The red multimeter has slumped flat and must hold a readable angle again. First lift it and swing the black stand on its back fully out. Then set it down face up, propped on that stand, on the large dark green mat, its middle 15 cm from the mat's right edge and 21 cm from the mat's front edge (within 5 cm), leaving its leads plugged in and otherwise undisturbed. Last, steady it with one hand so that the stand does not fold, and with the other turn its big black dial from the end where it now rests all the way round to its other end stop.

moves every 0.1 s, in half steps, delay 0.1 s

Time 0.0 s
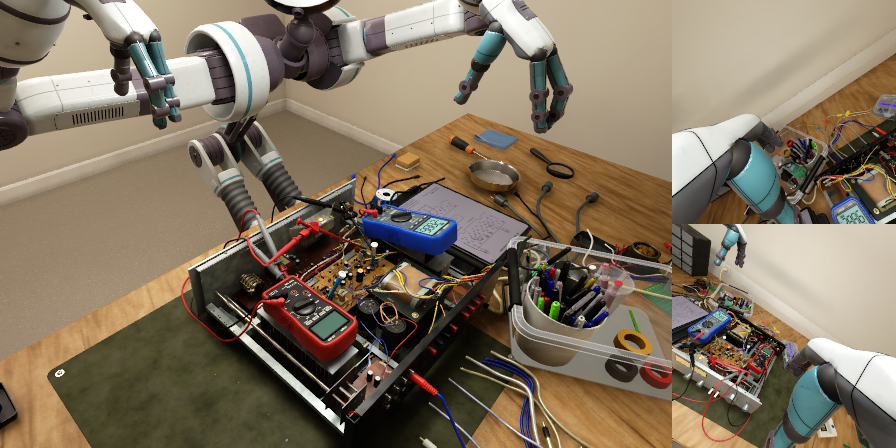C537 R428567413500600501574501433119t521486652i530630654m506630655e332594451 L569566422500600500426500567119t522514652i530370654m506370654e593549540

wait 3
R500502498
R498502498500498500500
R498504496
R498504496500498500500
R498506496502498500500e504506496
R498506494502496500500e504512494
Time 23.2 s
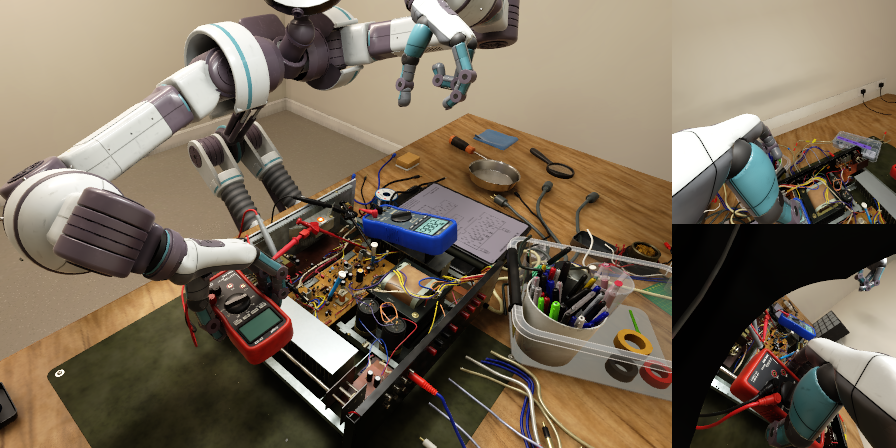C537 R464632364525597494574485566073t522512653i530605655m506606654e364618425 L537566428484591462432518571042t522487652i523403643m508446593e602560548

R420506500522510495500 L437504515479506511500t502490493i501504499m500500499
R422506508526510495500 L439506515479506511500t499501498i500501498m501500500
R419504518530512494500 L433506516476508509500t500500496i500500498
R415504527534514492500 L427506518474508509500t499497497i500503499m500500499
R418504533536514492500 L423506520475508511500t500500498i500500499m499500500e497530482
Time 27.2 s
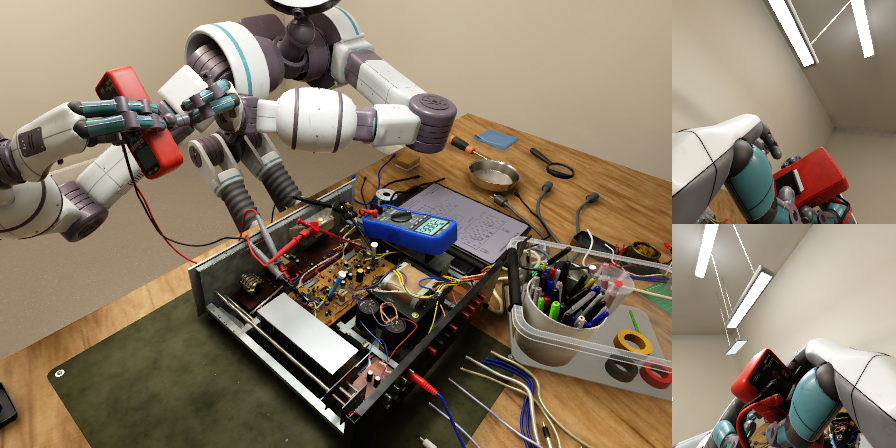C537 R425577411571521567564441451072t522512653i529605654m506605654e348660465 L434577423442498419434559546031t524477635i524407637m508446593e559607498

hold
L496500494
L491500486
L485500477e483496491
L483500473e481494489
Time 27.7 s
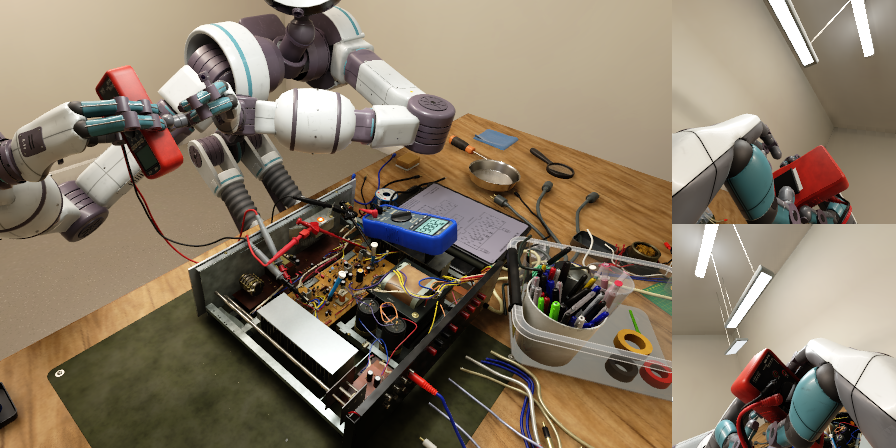C537 R425577411571521567564441451072t522512653i529605654m506605654e348660465 L433577420442498419434559546031t524477635i524407637m508446593e557607497

L483498473e479496489
L484498473e483500491
L485498479e483498491
L487500483e486498493
L489500489
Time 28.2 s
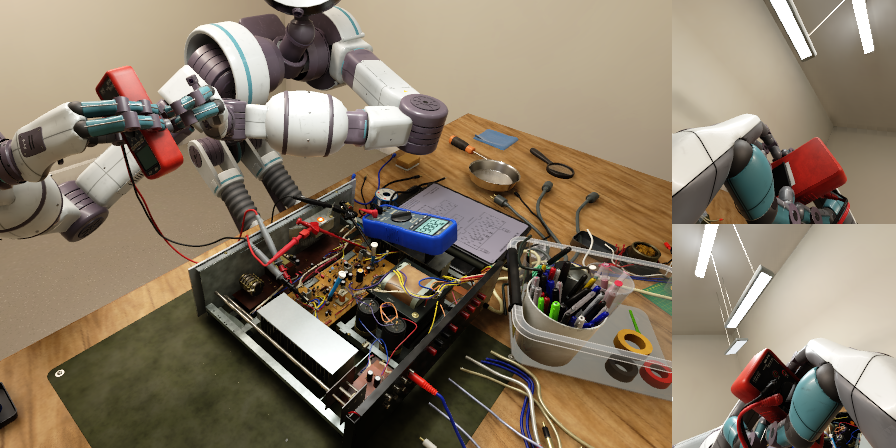C537 R425577411571521567564441451072t522512653i529605654m506605654e348660465 L429577414442498419434559546031t524477635i524407637m508446593e553606495

L494500492
L496500494
Li500500499
L498500496
Lt501500501
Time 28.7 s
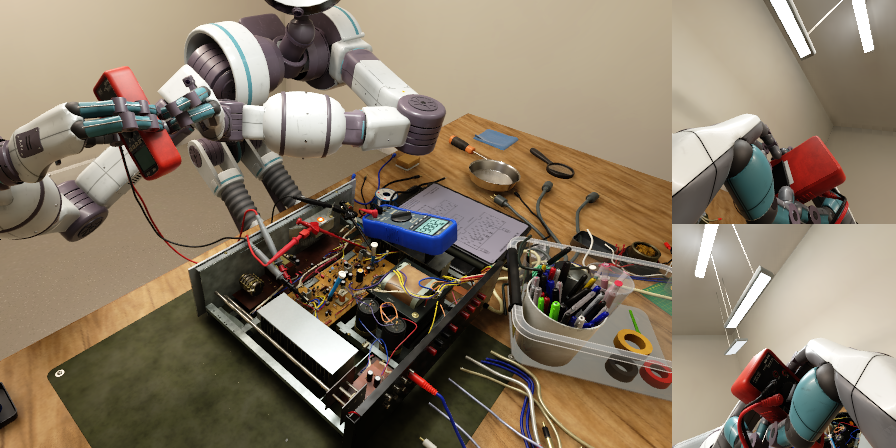C537 R425577410571521567564441451072t521512653i529605654m506605654e348660465 L428577413442498419434559547031t523477634i524407636m508446593e551606494

Lt501498500i500502499
Lt501495499i501505499
Lt501492499
Lt500491500i500504500
Lt500496500i500505500
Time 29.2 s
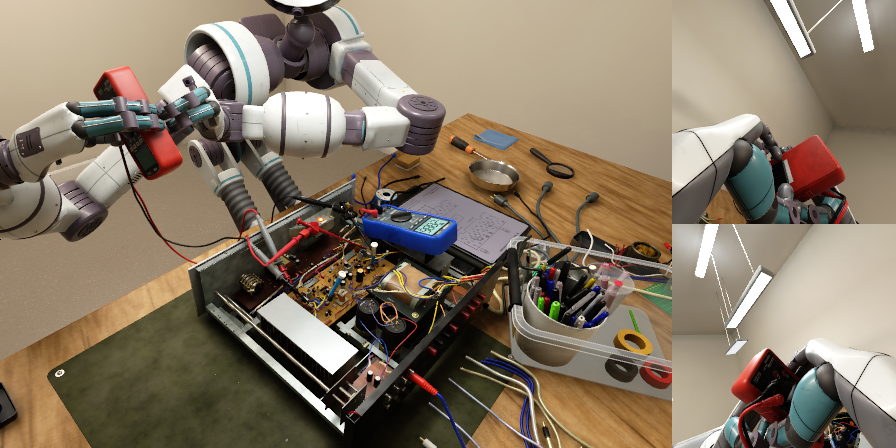C537 R425577410571521567564441451072t521512653i529605654m506605655e348660464 L428577413441499419434559547024t524472633i525411635m508446593e551606494

Lt500502500
Rt506531496m500489499 Lt500500499i500503499m500500499
Lt501492498i501508497m500500496
Lt501484496i502513495
Lt501483495i503515493m501500496
Lt501482495i503517493m501500496
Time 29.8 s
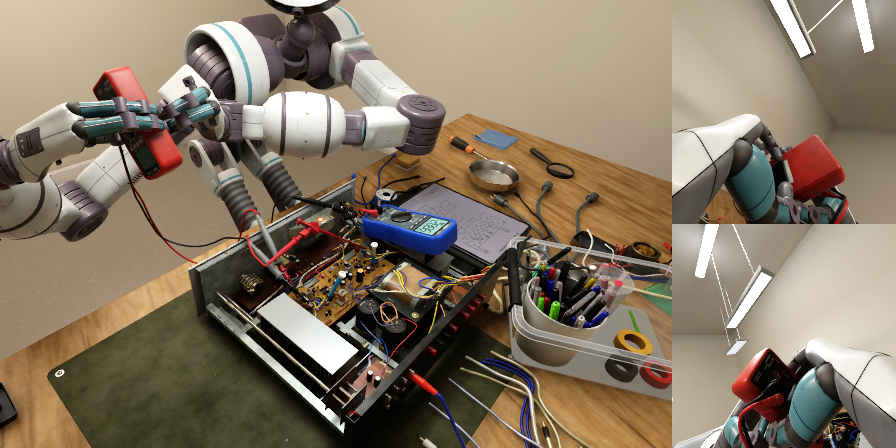C537 R425577410571521567564441451072t522512653i529605654m506605655e348660465 L428577413441498419434559547022t525472633i525413635m508446589e551606494

Li503518493m500500496
Lt501482494m500500496
Lm500500496
hold
Lt501483495i503517493m500500496
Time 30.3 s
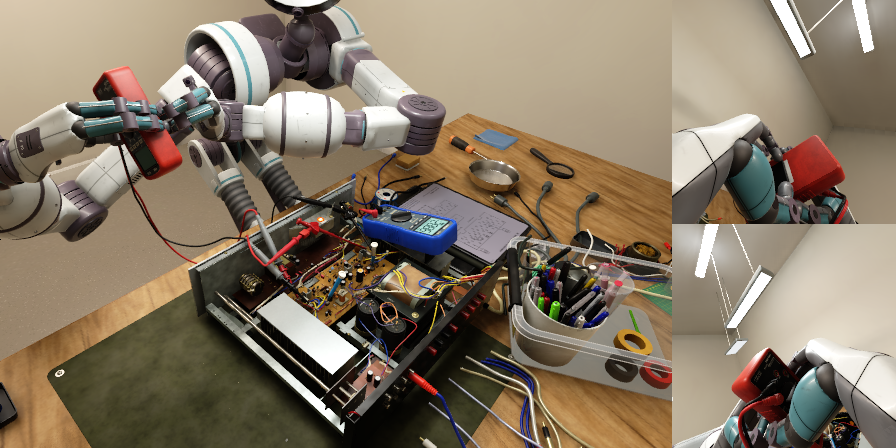C537 R425577410571521568564441451072t522512653i529605654m506605655e348660464 L428577413441499419434559547022t525472633i525414636m509445584e551606494

L500500498
L502500502e498512500
L506500506i503516493m500499498e502524504
L511500509e506534508
L515502511t500484494e509534510
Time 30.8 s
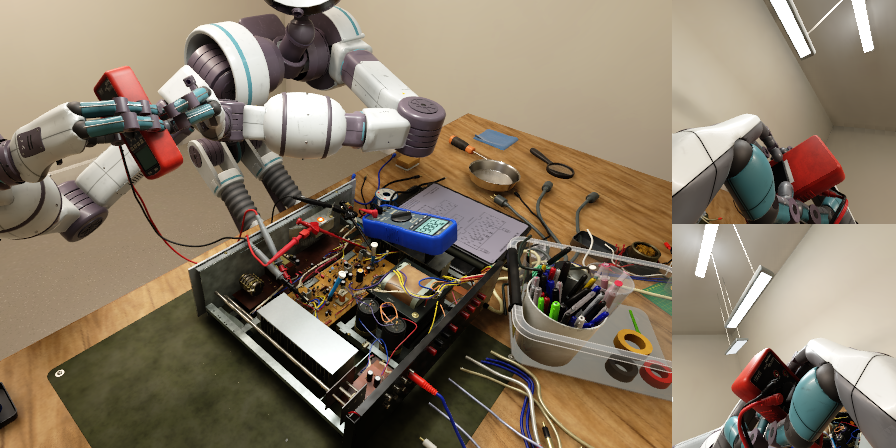C537 R425577411571521568564441451072t522512653i529605654m506605655e348660465 L428577414441499419434559547022t525471634i525414636m509445579e552610495

Rt503532496i500481499 L517504515e515524511
L519504515t500485494i503515493
L521504515
L519504515t499486495i502514494
hold
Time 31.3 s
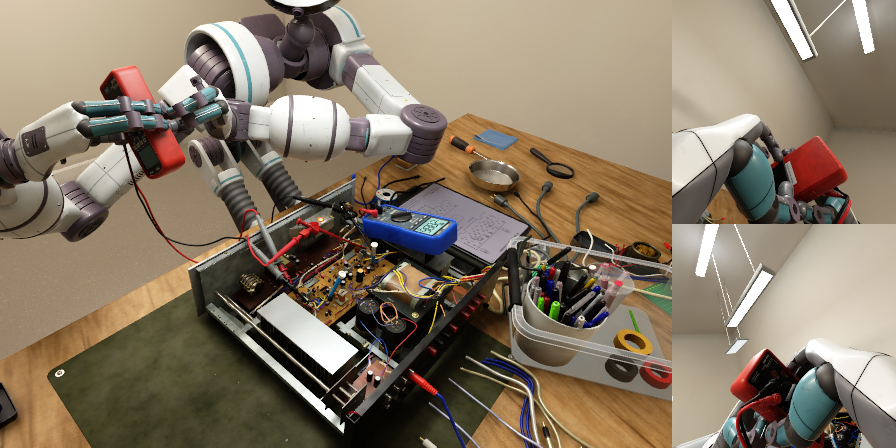C537 R426577411571521568564441451072t522512653i529605655m506605655e348660465 L431578416442499419434559547022t525472634i526414636m509444578e555614497

L508502506
hold
R494496496 Lt500487495i502513494
Lt500490497i502509496
Lt500497499i501503499
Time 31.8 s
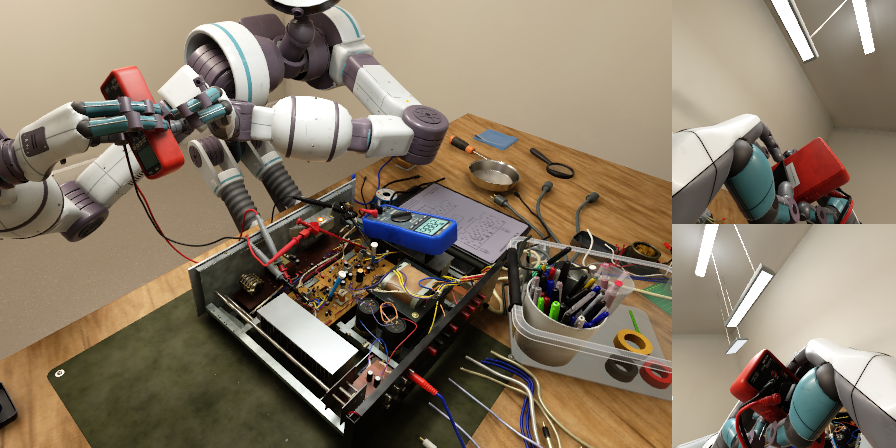C537 R426577411571521567564441451073t522512653i529605655m506605655e348660465 L432578417442499419434559547022t525471634i525414636m509444578e555614497

Lt500501500i500499500
hold
Lt499502500i499497500m500500502
Lt499505499i499494499m500501507
Rt502532495 Lt499506503i499493501
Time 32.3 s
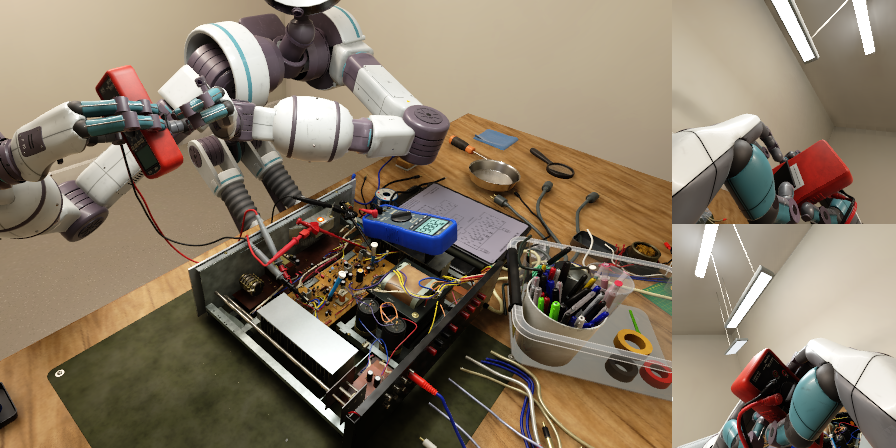C537 R425577411571521567564441451073t522512653i529605655m506605655e348660465 L433579417442498419434559546024t524473634i525412636m509445580e555615497

Lt500504501m500500507
Li500498501m500500507
Lt500500499m500500507
hold
L494494500498500500500
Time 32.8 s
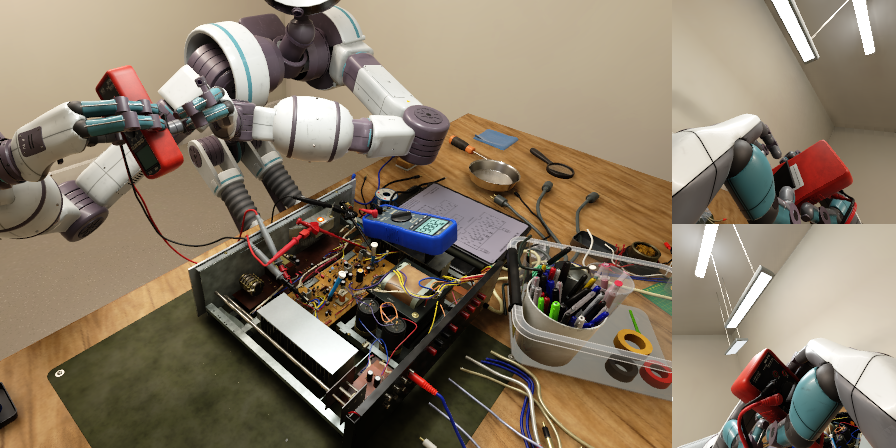C537 R425577411571521567564441451072t521512653i529605655m506605655e348660465 L433579417442498419434559546031t524477635i524406637m509446591e555615497

L490490501
L484486497498500502500e485494491
L482486493496500502500e481494489
L481490489e481496489
L487498489e486498493
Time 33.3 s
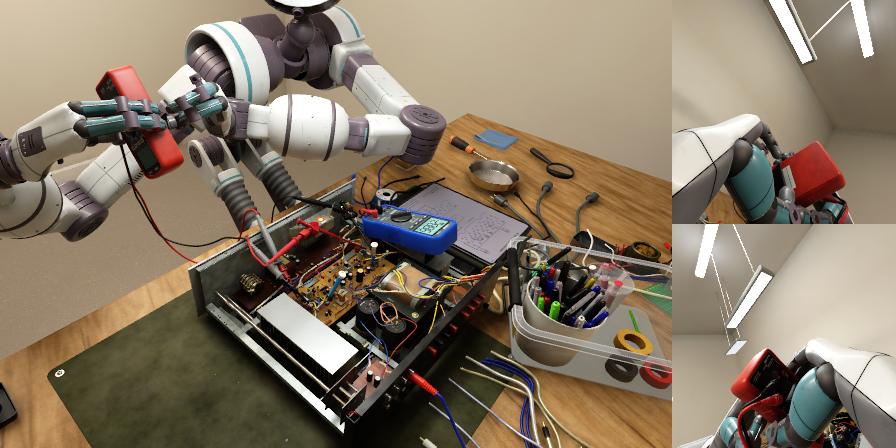C537 R425577411571521567564441451072t521512653i529605655m506605655e348660465 L429576416442496419433559545031t524477635i524406637m509445593e551614495

L494500494
hold
L500498500
hold
L500500500
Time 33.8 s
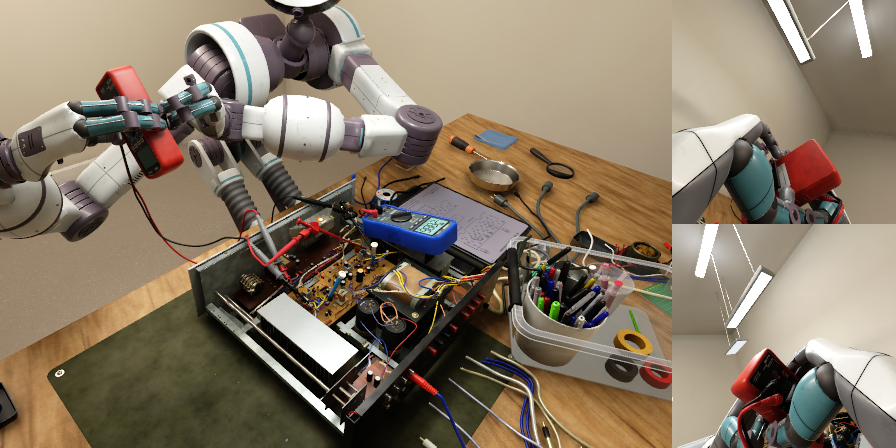C537 R425577411571521567564441451072t521512653i529605655m506605655e348660465 L428575415442496419433559545031t524477635i524406637m509445593e550613495

hold
Lt500497498i500503498
Lt500493498i501507498
Lt500490499i501510499
Lt500491500i501511500
Lt500501500i500500499
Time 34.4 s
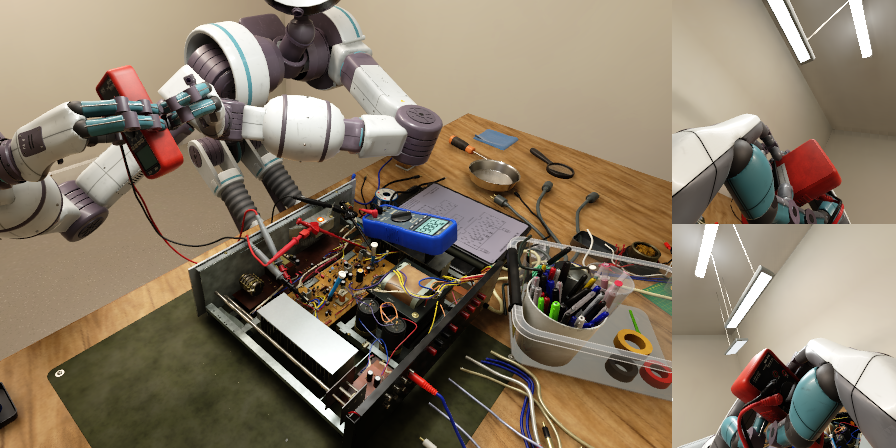C537 R425577411571521567564441451072t521512653i529605655m506605655e348660465 L428575415442496419433559545021t524471634i525414636m509445593e550613495

Lt501497498i501503498m500500498
Lt501490495i502508495m500501496
Lt501485494i502514494
Lm500500496
Lt500487497i501510498m500500496
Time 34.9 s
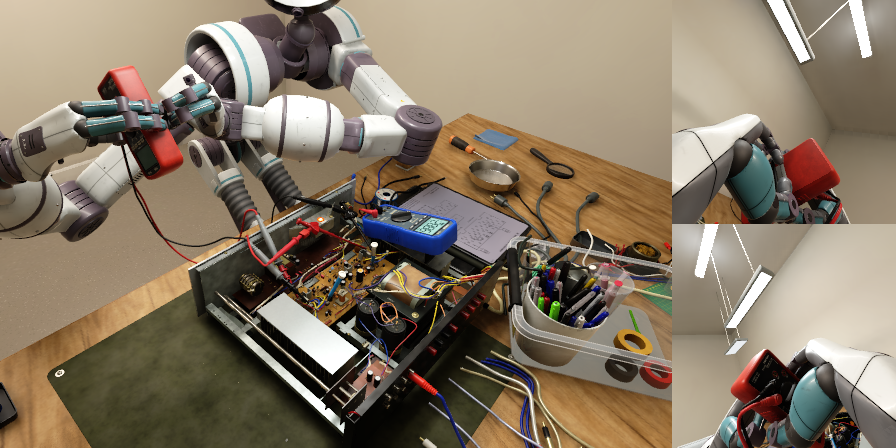C537 R425577411571521567564441451072t520512653i529605655m506606655e348660465 L428575415442496419433559545004t526461630i527426630m509446589e550614495

Lt500490499m500500496
Lt500491499i501506500m500500496
Lt497507504i498491506m500500499
Rt505531496m500489498 Lt497510505m500500508
R500498500 Lt496511505m500500508
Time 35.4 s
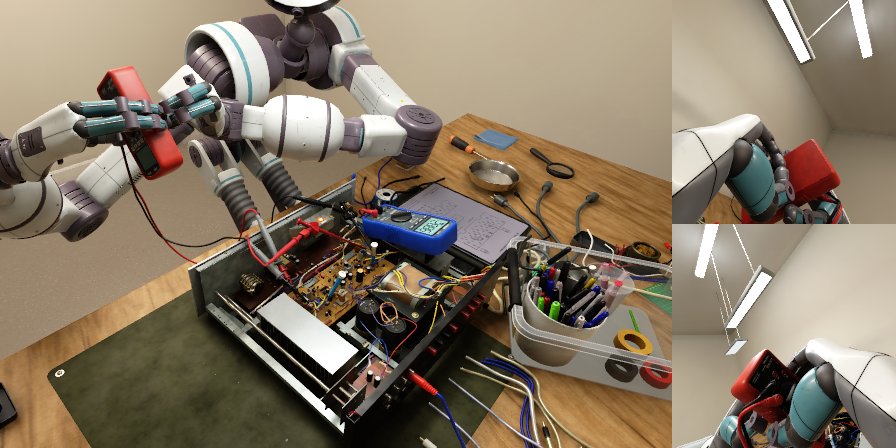C537 R425577411571521567564441451072t520512653i529605655m506606655e348660465 L428575415442496419433559545000t527452629i528432631m509446584e550614495

L504508498t497509504m500499507
L508514498502500500500
L512518495508494496500t497505502
Rt508532496i500483498 L512518497513488489500e502484498
L512516499515486489500e500478496
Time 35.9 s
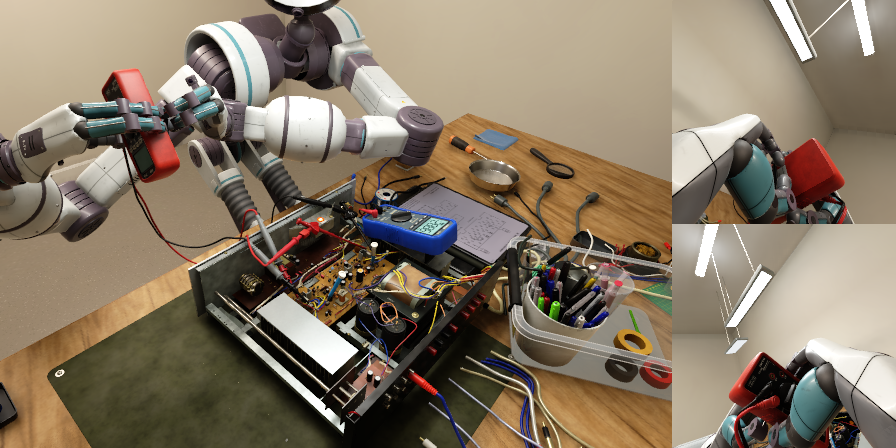C537 R425577410571522567564441451073t517511653i529603655m505605654e348660465 L430577414444500417433559545007t525462634i527424635m509445593e551613495

Rt511533496 L512516501513488489500t496502500
L514516501513488489500i499499501
L514516499513486489500t496501500
L514514503513486489500t496500500
L512512505513488489500e498482496
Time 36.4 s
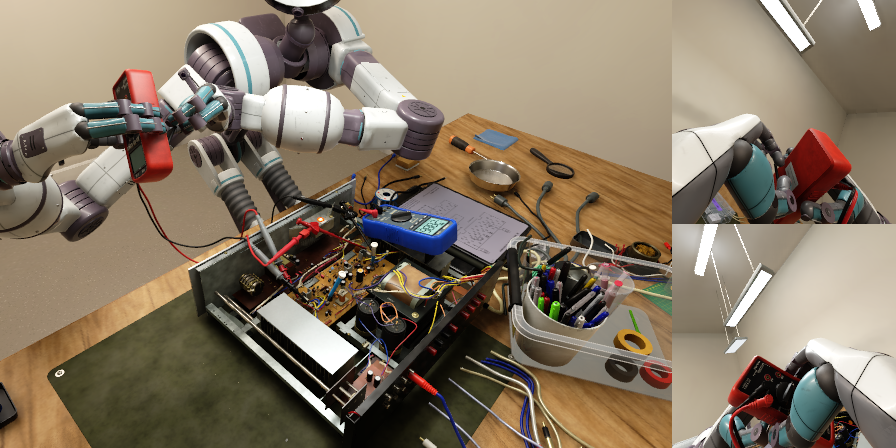C537 R425577410571522567564441451073t518511653i528603655m505604654e348660465 L433580415453514413433560545008t525463634i526424635m509445593e550609494

L514512507512492491500t496499499e500482498
Rt511533495m501491499 L514514505506494496500
L516516503t495499499
L518516501
L518516501i500501499
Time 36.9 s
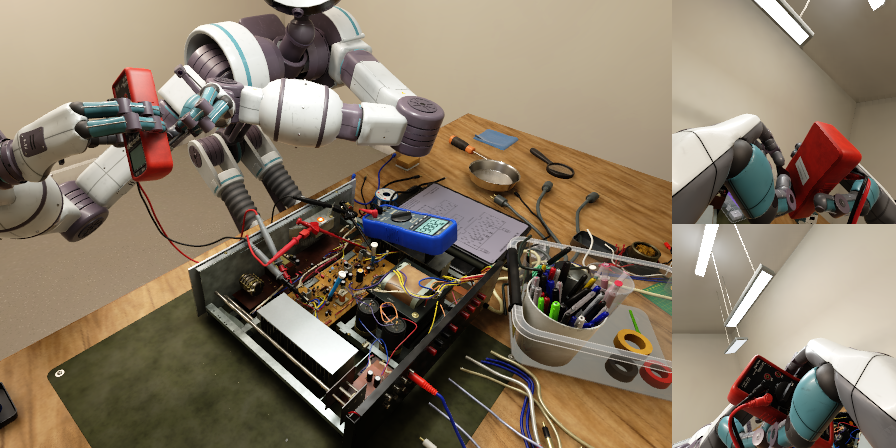C537 R425577411571522567564441451072t520511653i529604655m505605654e348660465 L436583416460523411433560545006t525461633i526423636m509445593e551608494

L514516501
L510512499
Lt495500500
hold
Li500502498
